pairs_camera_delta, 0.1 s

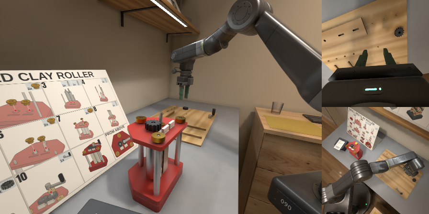R 136 -60 873, -4 96 27, 63 -18 75, 47. Base. Camera 291, 4 -96 -28

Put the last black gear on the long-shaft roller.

position x=+20 y=+0 z=+62 rotation rx=+0.0 ry=+4.2 rz=+1.6 | base forward=+0 left=+0 turn_left=+0.0
